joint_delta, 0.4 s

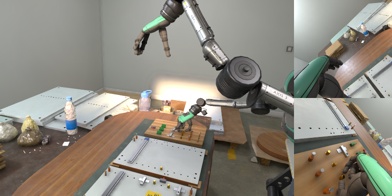R joints 38 38 -31 59 71 -55 -42, 581 -324 212, 0 0 -100, 81 58 0, 9, tips 17 30 106, 18 64 108, 6 43 74, -10 40 66, -21 39 59. L joints 108 14 -49 50 52 -103 25, 598 142 768, 0 0 -100, -100 0 0, 96, tips 15 12 123, 21 -106 124, 4 -106 125, -13 -107 122, -28 -104 102. Torso joints 408. Base. Camera 247 919 884, 41 -85 -33, -90 -44 2

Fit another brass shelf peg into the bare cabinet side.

R500498500496500501497494t500505500i500495500m500500500r500500500l500500500 B500500500
